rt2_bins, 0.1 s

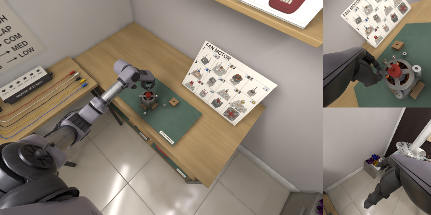R 402 -362 246, 31 13 -94, 38 -92 0, 96, tips 15 -12 123, 26 105 124, 5 106 125, -16 106 122, -40 102 103. L 520 444 101, -1 0 -100, -93 36 1, 0, tips 15 -36 123, 21 -56 123, 5 -43 68, -11 -40 61, -27 -38 55. Base. Head 43 63. Camera 206 43 833, 33 31 -89, 68 -73 0

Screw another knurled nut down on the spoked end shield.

0 128 128 128 128 128 128 0 128 128 128 128 128 128 128 128 128 128 128 128 128 128 128 128 127 128 128 128 91 255 128 128 128 128 128 128 128 128 127 128 128 128 128 128 127 128 128 128 128 128
